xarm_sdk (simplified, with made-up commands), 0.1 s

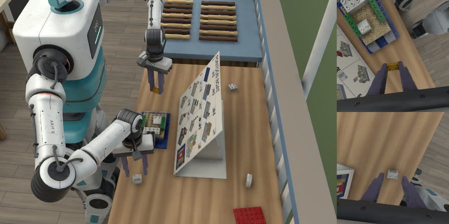R 273 -278 67, 0 0 -100, -99 -16 0, 50. L 323 129 91, 0 0 -100, -90 43 0, 30. Base. Camera 419 -974 1067, -3 70 -71, 100 3 -1
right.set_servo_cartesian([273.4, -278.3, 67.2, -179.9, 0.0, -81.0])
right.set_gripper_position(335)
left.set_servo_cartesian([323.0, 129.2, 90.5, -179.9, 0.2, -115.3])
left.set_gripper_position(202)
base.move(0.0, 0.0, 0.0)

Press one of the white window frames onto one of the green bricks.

right.set_servo_cartesian([273.1, -278.3, 67.1, -179.9, 0.0, -81.0])
left.set_servo_cartesian([320.6, 79.8, 88.7, -179.9, 0.1, -102.4])
left.set_gripper_position(0)
base.move(-0.1, -0.1, 0.0)
